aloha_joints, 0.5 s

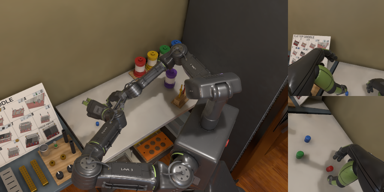R joints 92 38 -116 103 45 -54 84, 538 -145 883, 0 0 -100, 100 5 0, 49, tips 15 14 124, 24 78 125, 6 79 125, -10 40 66, -21 39 60. L joints 107 35 -110 121 28 -62 134, 531 20 1084, 39 -52 -76, -92 -25 -30, 80, tips 15 1 124, 23 -94 125, 6 -94 125, -10 -40 66, -22 -39 60. Torso joints 440. Base. Camera -28 694 2148, 28 -60 -75, -88 -48 5
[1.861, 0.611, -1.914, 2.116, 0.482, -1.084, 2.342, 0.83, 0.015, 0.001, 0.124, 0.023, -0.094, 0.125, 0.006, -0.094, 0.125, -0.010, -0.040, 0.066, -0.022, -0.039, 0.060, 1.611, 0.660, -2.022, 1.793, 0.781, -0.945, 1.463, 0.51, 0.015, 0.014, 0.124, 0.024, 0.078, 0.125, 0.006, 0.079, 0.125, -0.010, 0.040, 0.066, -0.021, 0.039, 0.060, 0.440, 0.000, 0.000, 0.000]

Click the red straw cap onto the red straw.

[1.853, 0.610, -1.916, 2.115, 0.472, -1.084, 2.347, 0.84, 0.015, 0.001, 0.124, 0.024, -0.095, 0.125, 0.006, -0.095, 0.125, -0.010, -0.040, 0.066, -0.021, -0.039, 0.059, 1.560, 0.645, -2.040, 1.762, 0.720, -0.916, 1.502, 0.30, 0.015, 0.028, 0.123, 0.024, 0.067, 0.125, 0.006, 0.068, 0.125, -0.010, 0.040, 0.065, -0.021, 0.039, 0.060, 0.443, 0.000, 0.000, 0.000]
